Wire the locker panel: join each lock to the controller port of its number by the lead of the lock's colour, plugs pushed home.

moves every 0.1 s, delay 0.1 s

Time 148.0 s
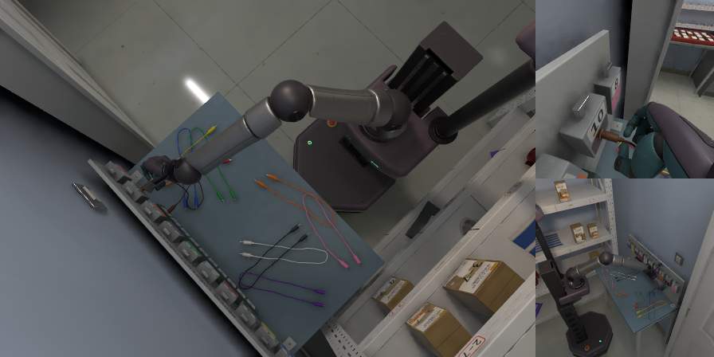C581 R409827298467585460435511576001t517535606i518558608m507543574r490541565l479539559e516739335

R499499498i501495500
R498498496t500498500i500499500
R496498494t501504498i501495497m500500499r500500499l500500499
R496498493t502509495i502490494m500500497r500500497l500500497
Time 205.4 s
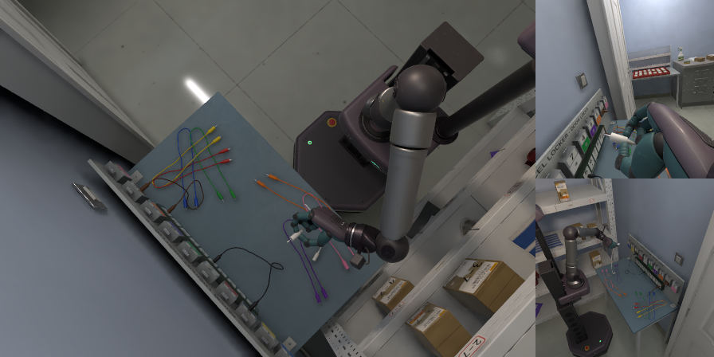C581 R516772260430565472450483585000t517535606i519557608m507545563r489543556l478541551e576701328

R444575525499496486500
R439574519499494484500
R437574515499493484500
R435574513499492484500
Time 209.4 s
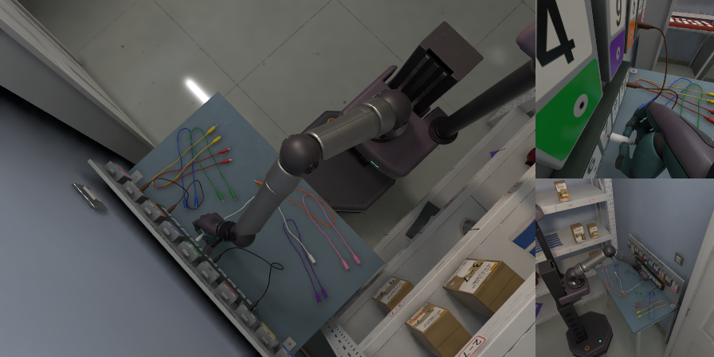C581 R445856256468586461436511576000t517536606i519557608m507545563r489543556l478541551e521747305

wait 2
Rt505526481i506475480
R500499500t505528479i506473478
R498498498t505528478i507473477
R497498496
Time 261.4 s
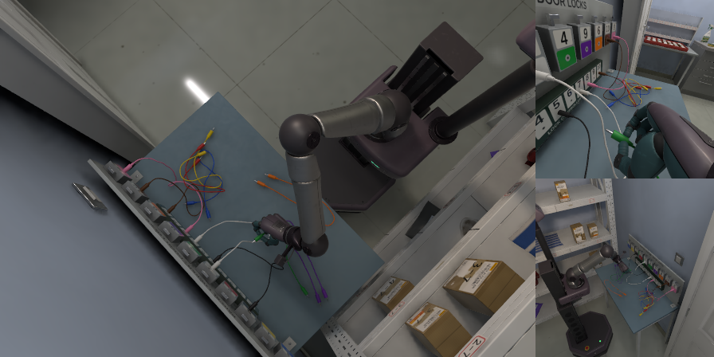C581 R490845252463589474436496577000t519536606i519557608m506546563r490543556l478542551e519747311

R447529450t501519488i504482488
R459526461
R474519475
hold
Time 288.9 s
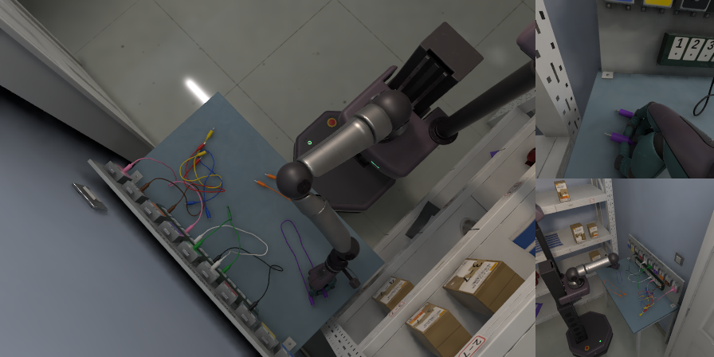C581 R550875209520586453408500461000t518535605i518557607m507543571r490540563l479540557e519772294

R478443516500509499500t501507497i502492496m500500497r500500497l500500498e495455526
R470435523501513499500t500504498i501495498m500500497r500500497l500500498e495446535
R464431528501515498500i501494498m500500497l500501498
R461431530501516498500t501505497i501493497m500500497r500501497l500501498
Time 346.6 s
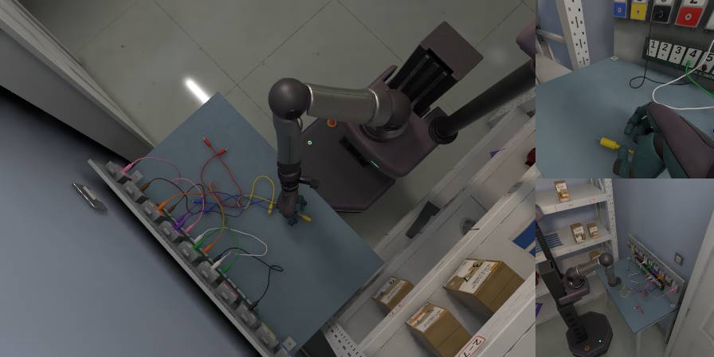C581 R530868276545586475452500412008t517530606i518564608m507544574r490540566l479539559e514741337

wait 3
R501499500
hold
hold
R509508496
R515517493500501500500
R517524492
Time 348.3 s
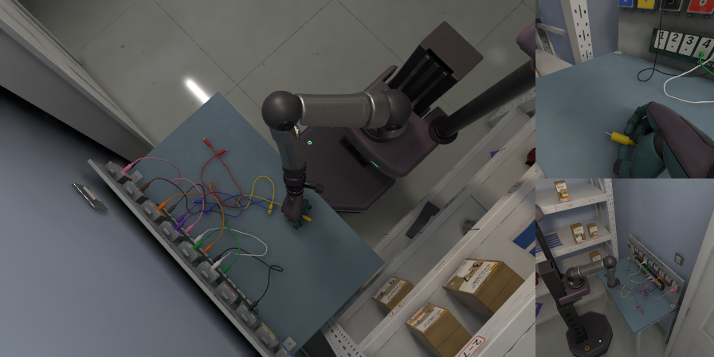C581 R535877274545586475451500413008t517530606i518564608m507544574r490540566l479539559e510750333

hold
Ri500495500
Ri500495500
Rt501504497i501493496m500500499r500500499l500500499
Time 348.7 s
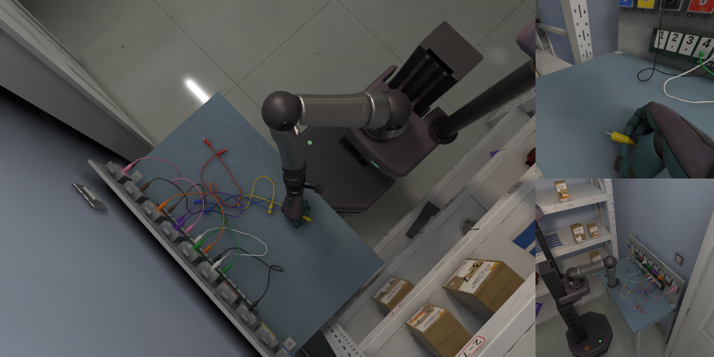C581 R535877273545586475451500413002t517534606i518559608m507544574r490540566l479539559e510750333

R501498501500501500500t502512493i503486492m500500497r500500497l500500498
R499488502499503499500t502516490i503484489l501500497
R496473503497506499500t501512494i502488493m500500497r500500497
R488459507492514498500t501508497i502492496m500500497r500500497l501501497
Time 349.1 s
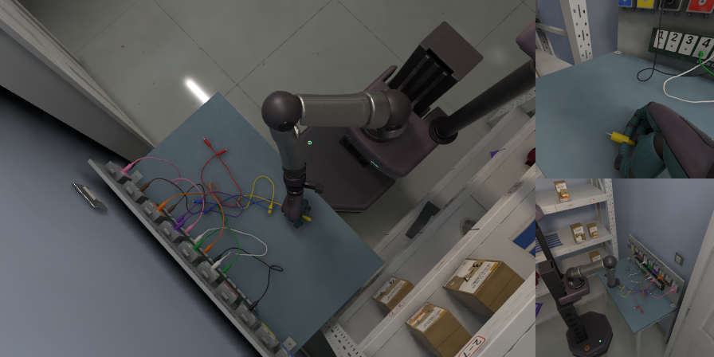C581 R535875273545585474450500413000t518535605i520557607m507544571r490540563l479539557e511748334

R481449511488523497500m500500497
R473445515483532497500m500500497r500500497l500500498
R469445517480537498500t502509495i498491495m500500497r500500497l500500498
R466446518478540500500t502511494i500489494m500500497l500500498
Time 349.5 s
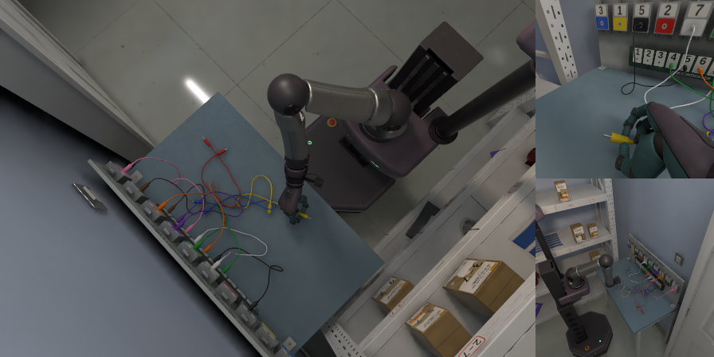C581 R529860276538580453430491429000t517535606i520557608m507544567r490540560l479539554e515739345

R465446519477541503500t502513492i502487492m500500497r500501497l500501498
R464445519477542506500t502515491i503485491m500500497
R464445519478542509500t502517490i504484489m500501498l500501499
R463443519480542512500t502518489i504482488r499501499l500501499
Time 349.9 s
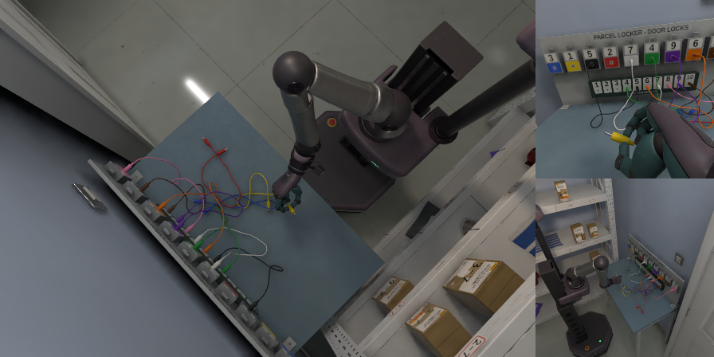C581 R517843280510565425408476468000t517535606i519557607m507544563r490541557l479540552e517736355

R463440519482542513500
R465433516487543512500r500501499l500501499e510487501
R468426513491543510500r500502499e523469494
R475422509496541504500e543449492
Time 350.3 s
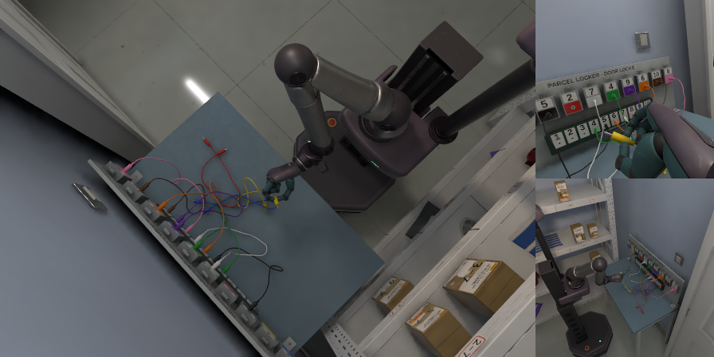C581 R503823284467549420408463515000t517535606i519556607m507545563r490542556l478542551e520733357

R482421505499538499500e563436492
R487420502500535495500e580431494
R489419500500534493500e592435495
R490417498500534491500e594445495
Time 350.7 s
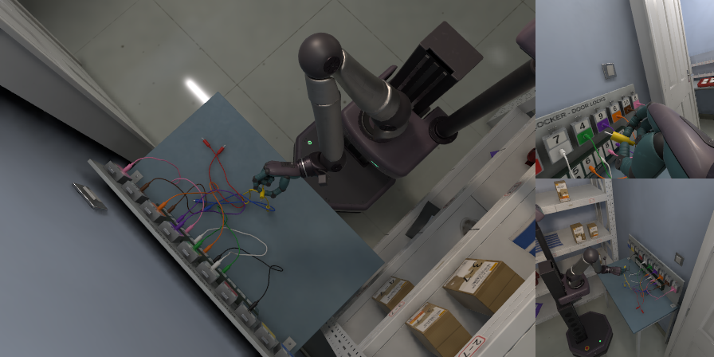C581 R494799287437548439422463551000t517535606i519556607m507545563r490543556l478542551e542713355

R490413497499535490500e587459493
R490408496498537489500e567473490
R491404495496538488500t501516491i504484489e540485487
R491402495495538488500t501518489i504482487e511495485
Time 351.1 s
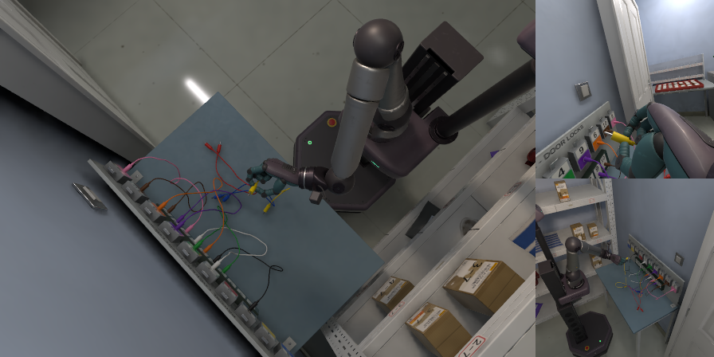C581 R489771288423554466444469577000t517536606i519556607m507545563r490543556l478542551e565702353

R493402495493533488500e496500485
R494402495492527490500e490502485
R499401490490518492500t502517490e498500482
R505400483489510494500e505499478
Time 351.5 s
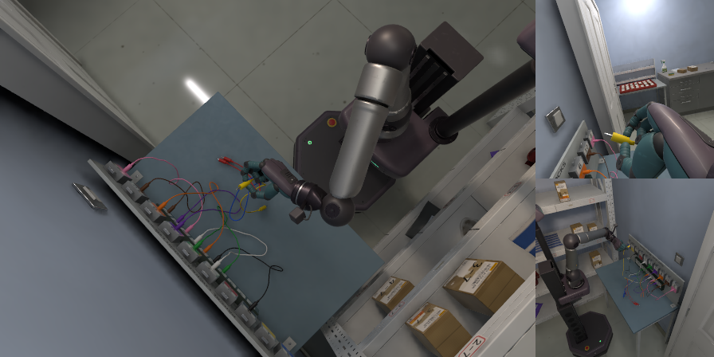C581 R487741286422562489471480594000t516536606i519556607m507545563r490543556l478542551e564702348

R513401475488504496500e505499474
R519403470487500497500e499501469
R524421466489495498500e500501470
R526445464492490498500e503501475
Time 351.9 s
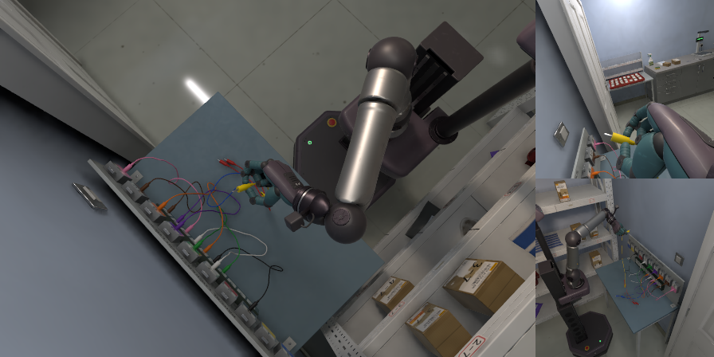C581 R491711278425565485475494597000t515536606i519556607m507545563r490543556l478542551e564702339

R530471460495486499500
R534490455497484500500
R541501446498482501500
R548506437499480501500t501514492i503484489m500500499e502503478
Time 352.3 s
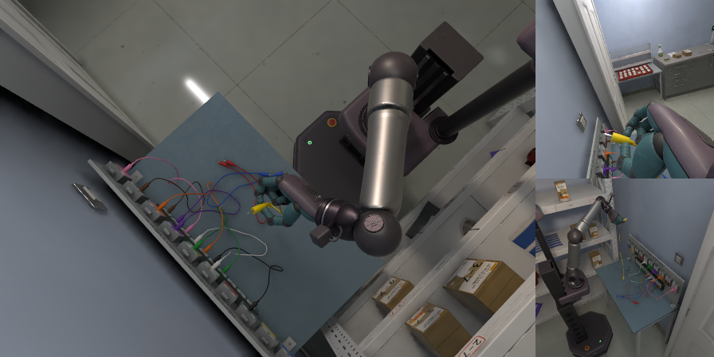C581 R500702264430565471462500593000t515536606i519556607m507545563r490543556l478542551e565702334

R554507431500477501500t500510495i502488492r500500499e503504474
R557507429500475500500t500506497i502491495
R553507436500473500500
R547507445499472500500t502508496
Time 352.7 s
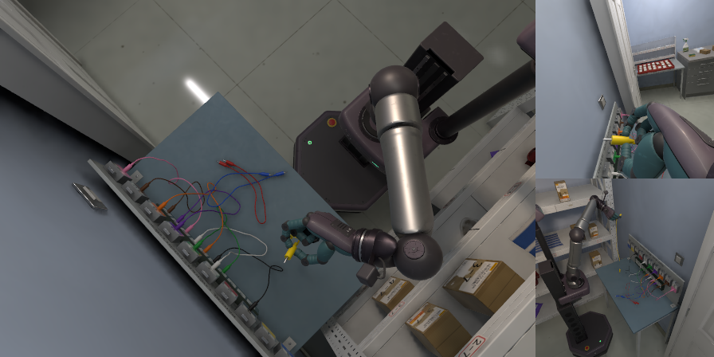C581 R516704242438565455441499581000t513535606i522556607m507545562r490543555l478542550e566704326

R538511459499471500500t503510495i500490494
R531520472499472500500t503512494i500488493m500500501r500500501
R526541483500478500500t504514492i499488492
R523564491501486500500t505516491i498488492
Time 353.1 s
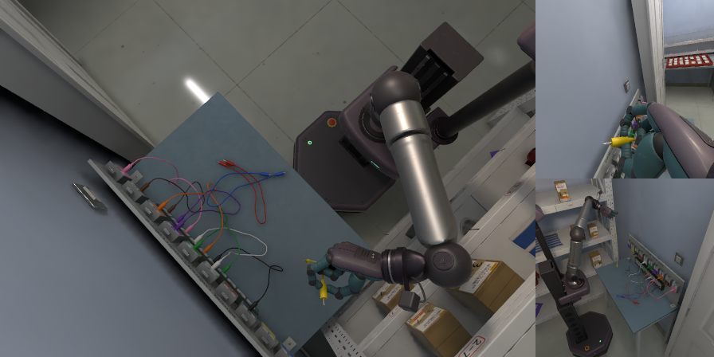C581 R529708228454564439420500560000t512535606i522555607m507545562r490543556l478542551e568702330

R519579498504496500500t506518489i503483487
R515583504507503501500t505518490
R508578515510508501500
R502573525512511502500
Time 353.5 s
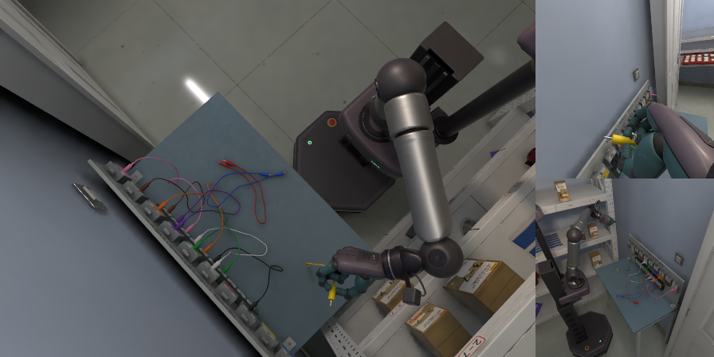C581 R535732226456566439417497556000t513535606i519556607m507545563r490543556l478542551e568702330

R495569534514513501500
R491568540515514501500e487506488
R488571544514514499500e484507489
R487577544513513497500e481508489
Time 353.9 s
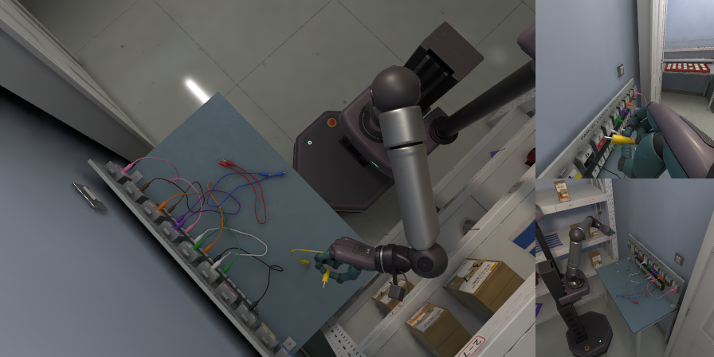C581 R533754236448573455425487565000t513535606i519556607m507545563r490543556l478542551e564704327

R488583539509510493500e476511487
R491590529505507488500
R494594516502505485500
R497597505500503482500
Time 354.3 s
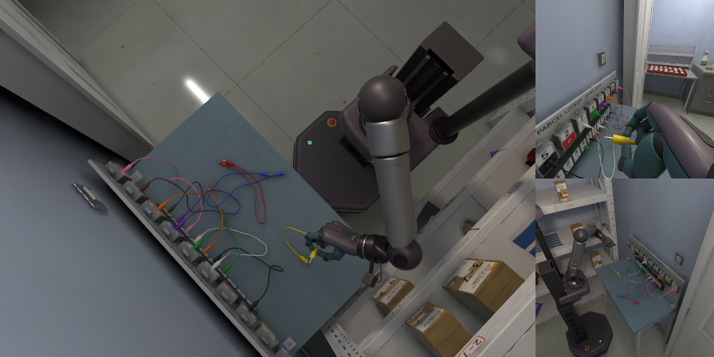C581 R530780247450580468431486571000t513535606i519556607m507545563r490543556l478542551e556708322

R499597496499502482500
R500597490498501481500
R497596484498501482500
R492594479498500484500e457555461
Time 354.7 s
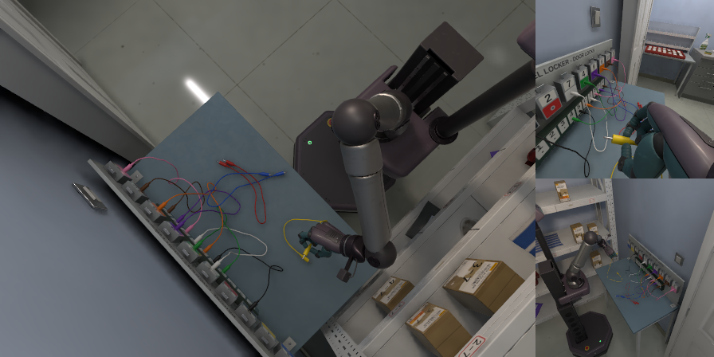C581 R530811246465588468432499573000t513535606i519556607m507545563r490543556l478542551e543719311

R479587470498500488500
R466577460498499492500
R451562451
R441549444
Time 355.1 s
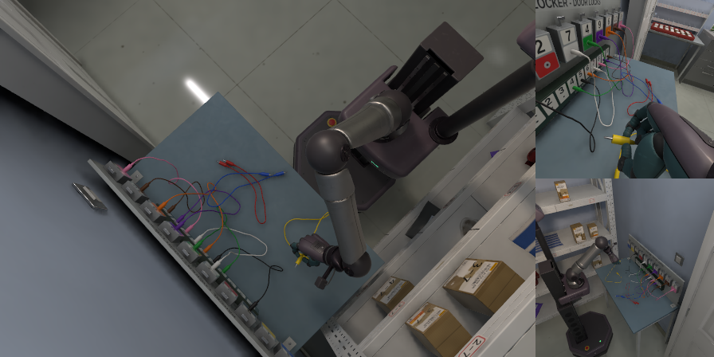C581 R523838236477591467432510573000t513535606i519556607m507545563r490543556l478542551e532738299

R437538442
R437532443500500500500
R446528452
R457525463t506520489i504482488
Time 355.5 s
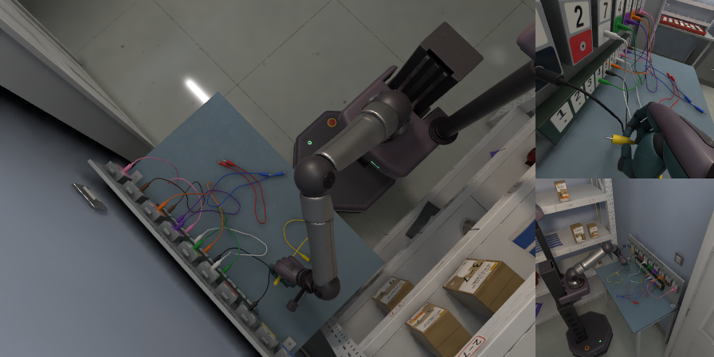C581 R505851218479592467432511573000t513535606i519556607m507545563r490543556l478542551e530755288

R473518477
R485509488
Rt506519489i504482488
Rt505515492i503486491m500500499r500500499
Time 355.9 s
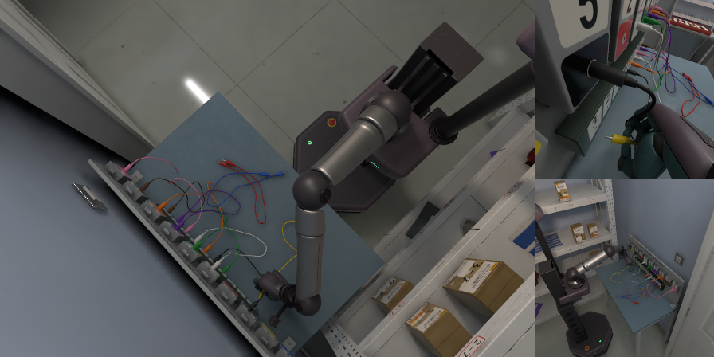C581 R497857210478592467432510573000t514536606i519556608m507545563r490543556l478542551e530763285

Rt505510495i502490494r500501499
Rt504509496i502491495
hold
hold
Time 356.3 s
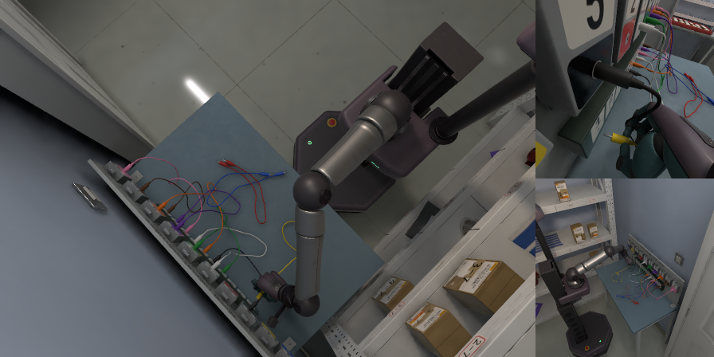C581 R496857210478592467432510573001t516535606i519556608m507545562r490544555l478542551e530763284

hold
R500498502
hold
hold
hold
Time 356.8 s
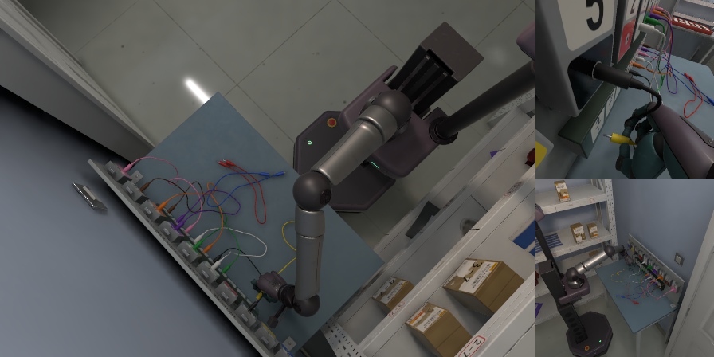C581 R496857210478592467432510573001t516535606i520556608m507545562r490544555l478542551e530763285

R496502502497499503500
R492504501495499505500
R491504500495499505500
R492502498
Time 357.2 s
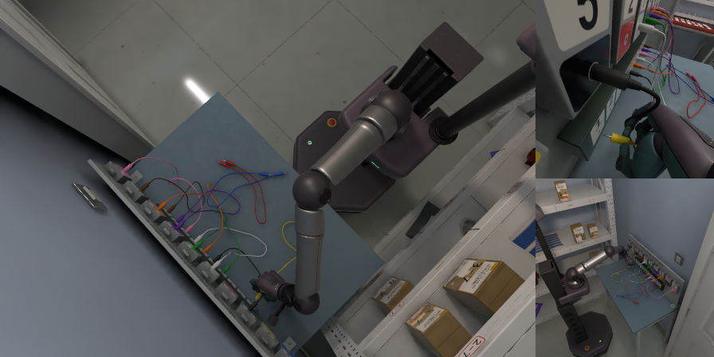C581 R494858210475590463431510572001t516535606i520556608m507545562r490544555l478542551e530763285

R494501498
R495500498499500501500
R497499499
R499498499
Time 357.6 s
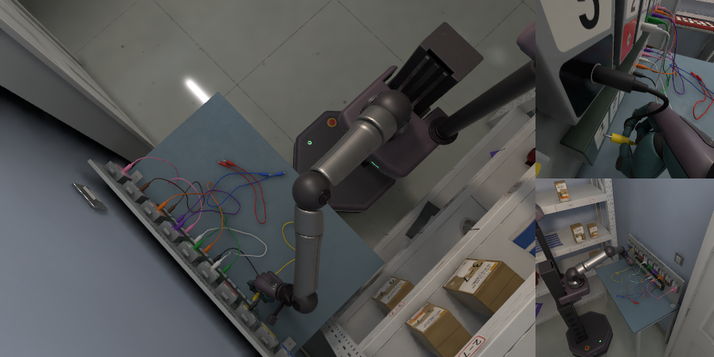C581 R493858209474589462431510572001t516535606i520556608m507545562r490544555l478542551e530764285

R500496499
R502495498
R502494498
R502494497
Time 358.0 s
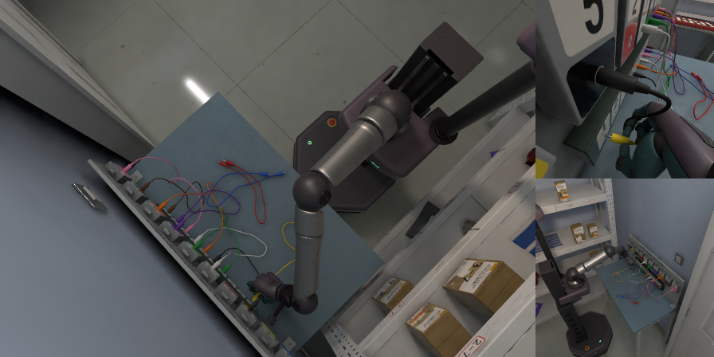C581 R493857208474589462431510572001t516535606i520556608m507545562r490544555l478542551e530764284

R500495496t503511494i501490494m500500501r500499500
R499496496t503513493i502488493
R498497496t503515492i502486491
Rt503517491i503484490
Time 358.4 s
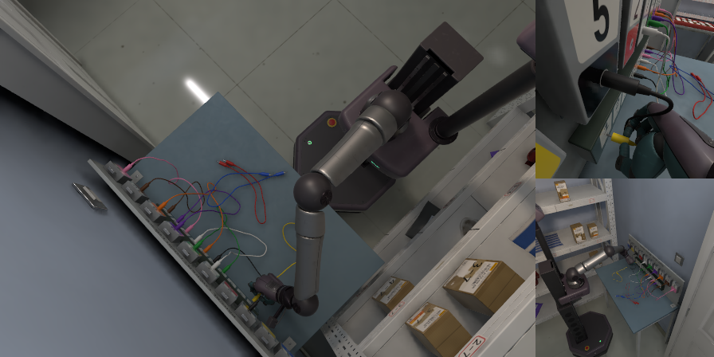C581 R493856207474589462431510572001t516535606i518556608m507545563r490543556l478542551e530764284

Rt503518490i504483489
Rt503520488i504481487
hold
hold
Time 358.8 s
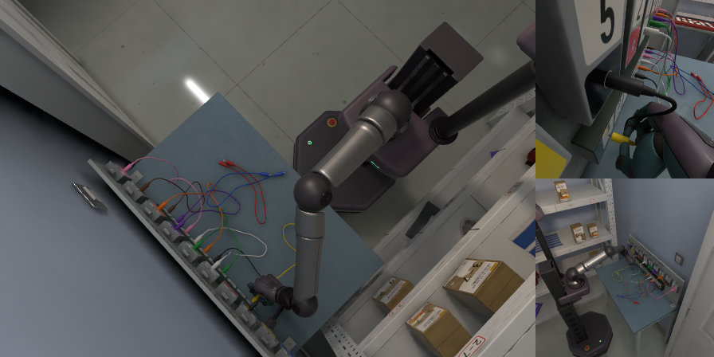C581 R493856207474589462431510572000t516536606i518557608m507545563r490543556l478542551e531764284

hold
Rt504523485i505478484
Rt505528479i506474478
R498498498i507473477
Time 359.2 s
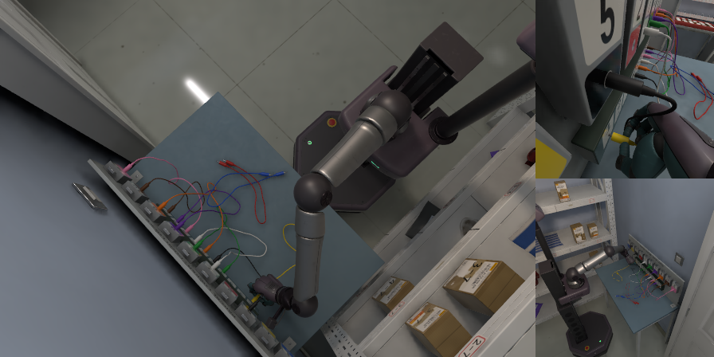C581 R493856207474589462431510572000t516536606i518557608m507545563r490543556l478542551e531764284

R496498496t506528478
R495497494t506528478
R493497492
R492497491
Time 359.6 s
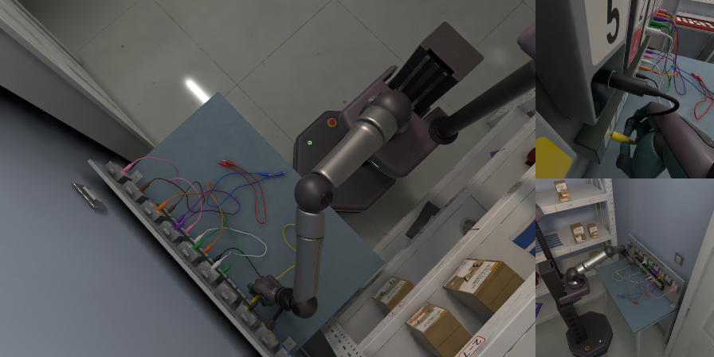C581 R492856206474589462431510572000t516537606i518558609m507545563r490543556l478542551e531765283

R491497491i507471476
hold
hold
hold
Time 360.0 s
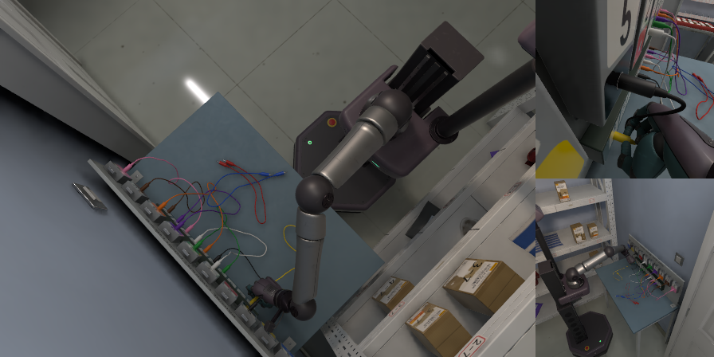C581 R491856205474589463432510572000t515538605i518559608m507545563r490543556l478542551e531767282

R494497495
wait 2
R498497501t507526480i507471477
R502498505t506520487i505477484m500499502r500499502l500499501
R504495508t504505498i502492494m500499506r500498506l501499503
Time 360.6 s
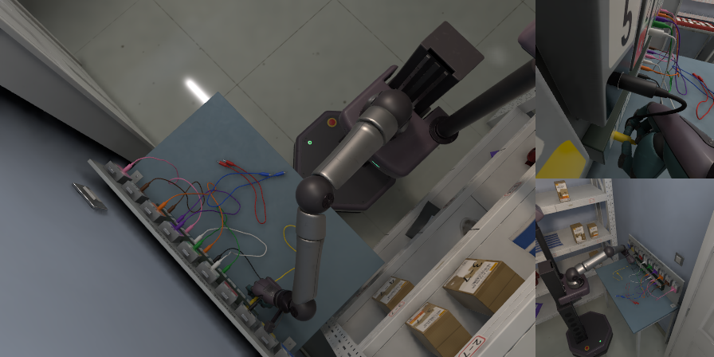C581 R491856204474589462432510572000t515538605i518559609m507545563r490543556l478542551e531766282

R507491510t503494501i500504499m499499510r500497507l501498507
R515485517t502492502i499506499m499500509r500499507l501498505
R525480526t501493502i499506500l500499503
R538479538t500496500m500500502r500500502l500500502
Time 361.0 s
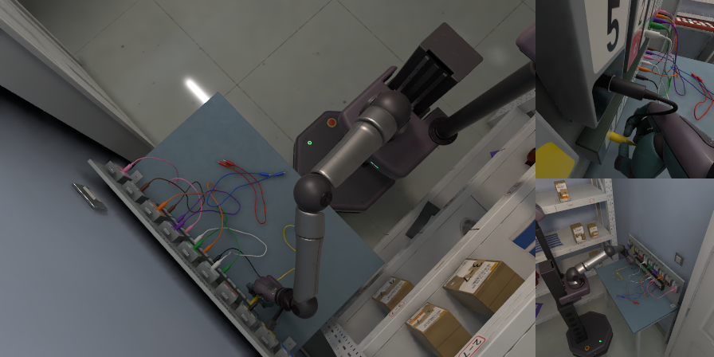C581 R494854207474589462431510572006t518532607i518562607m506544573r490540564l479539557e530760285

R549481548500499500500t500500499i500501500r500500502l500500502
R557487555500495500500i500499500
R560493556500489500500l500500502e502460526
R552499547501479501500e501468524
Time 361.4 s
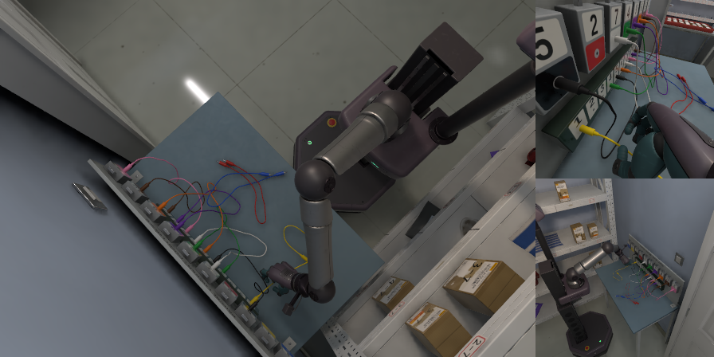C581 R509848221474588461429510570008t518530606i518564608m506544574r490540566l479539559e531746293

R542504534501470502500
R529507520501464502500
R521508511500460502500
R516508506500459502500
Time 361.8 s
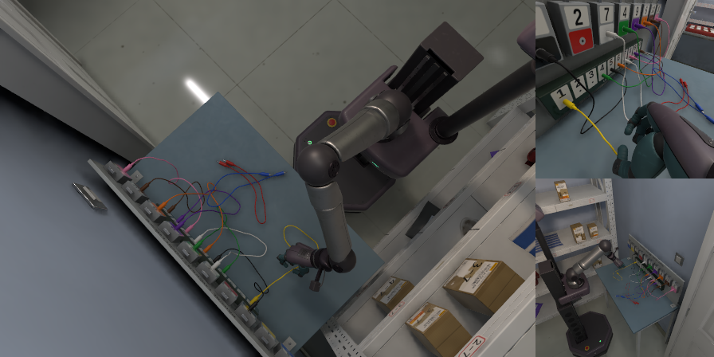C581 R521850231485588455411508545008t518530606i518564608m506543574r490540566l478539560e531739299

R515509504499458502500
R514509503499458502500
R514509502499458502500e484501525
R514509502498459502500
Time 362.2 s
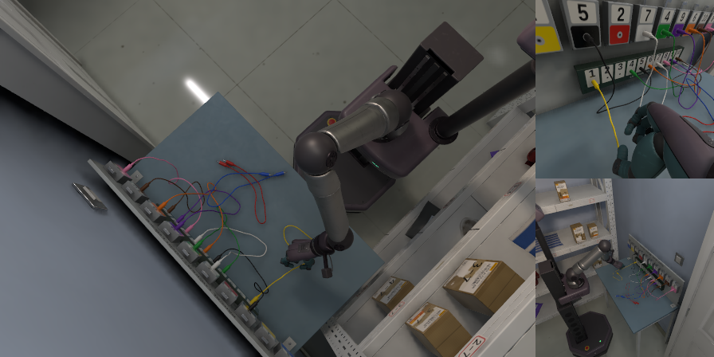C581 R527852231504588452400506502008t518530606i518564608m506543574r490540566l478539560e528737306

R514508501498459502500
R514508501497459501500
R513509501497458501500
R513509501497458501500
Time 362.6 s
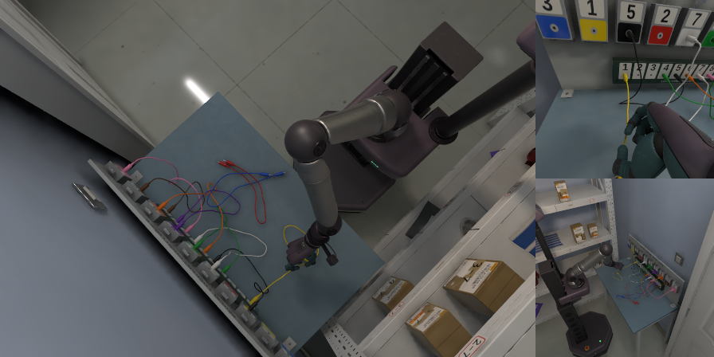C581 R532855231523587456409504460008t518530606i518564608m506543574r490540566l478539560e521740315

R513510500497458501500
R513513500497460501500
R512519500497462500500
R509525500497470500500
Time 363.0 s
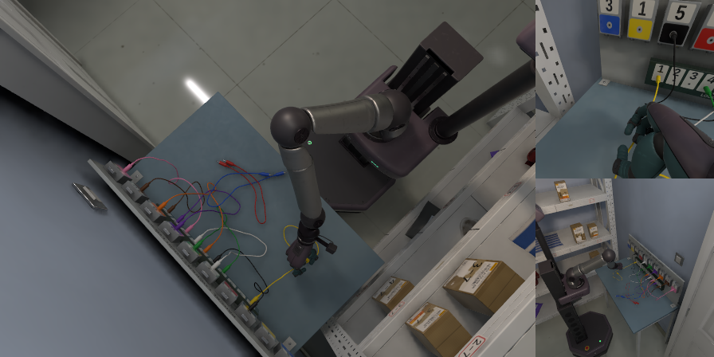C581 R537859231539586468435502424008t518530606i518564608m506543574r490540566l478539560e512749324

R505529500498479500500
R503523501
R501514501
hold
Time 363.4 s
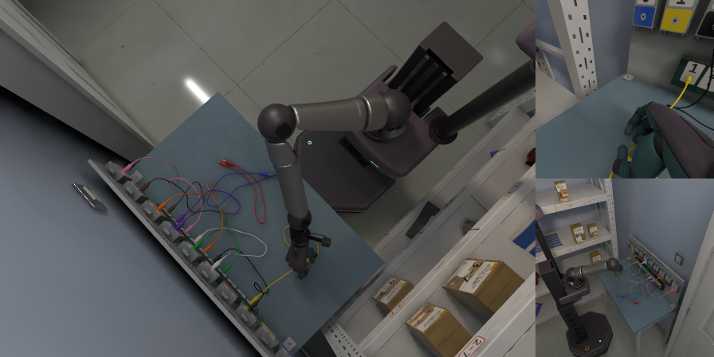C581 R539867232546586476454500411008t518530606i518564608m506543574r490540566l478539560e507761328

hold
R500500500
hold
hold
